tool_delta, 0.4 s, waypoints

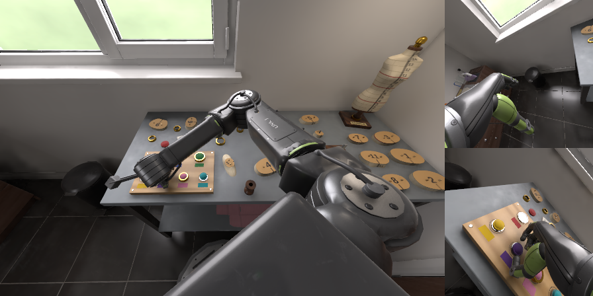R -218 501 283, 0 100 0, -36 0 93, 23, tips 16 20 106, 17 73 107, 7 43 74, -10 40 66, -21 39 60. L -572 161 13, 0 100 0, 57 0 -82, 96, tips 15 12 123, 21 -106 124, 4 -106 125, -13 -107 122, -28 -104 102. Base. Head -35 49. Camera 522, 0 76 65, 100 0 0

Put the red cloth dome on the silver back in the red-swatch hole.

R471489472500500503501t500500500i500500500m500500500r500500500l500500500 L500500500 B500500500
